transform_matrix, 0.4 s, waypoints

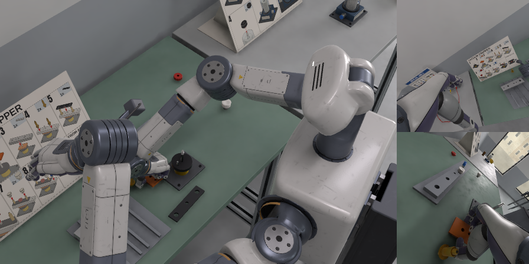R 520 -64 5, 0 1 -100, -18 -98 -1, 24, tips 17 19 107, 17 73 107, 6 44 65, -10 41 58, -21 40 53. L 433 341 547, 0 0 -100, -100 0 0, 96, tips 15 12 123, 21 -106 124, 4 -106 125, -13 -107 122, -28 -104 102. Base. Camera -26 794 1435, 27 -58 -76, -87 -49 6
right matrix: 0.983 -0.183 -0.001 0.520 -0.183 -0.983 0.008 -0.064 -0.003 -0.008 -1.000 0.005; gripper: 0.024; thumb: 0.017 0.019 0.107; index: 0.017 0.073 0.107; middle: 0.006 0.044 0.065; ring: -0.010 0.041 0.058; little: -0.021 0.040 0.053
left matrix: 0.000 -1.000 -0.001 0.433 -1.000 0.000 0.000 0.341 0.000 0.001 -1.000 0.547; gripper: 0.096; thumb: 0.015 0.012 0.123; index: 0.021 -0.106 0.124; middle: 0.004 -0.106 0.125; ring: -0.013 -0.107 0.122; little: -0.028 -0.104 0.102
base: 0.000 0.000 0.000

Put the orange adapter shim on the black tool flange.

right matrix: 0.983 -0.185 0.003 0.520 -0.185 -0.983 0.000 -0.066 0.003 0.000 -1.000 0.042; gripper: 0.009; thumb: 0.017 0.023 0.105; index: 0.017 0.069 0.106; middle: 0.006 0.044 0.063; ring: -0.011 0.042 0.056; little: -0.022 0.042 0.051
left matrix: 0.000 -1.000 0.000 0.432 -1.000 0.000 0.000 0.341 0.000 0.000 -1.000 0.548
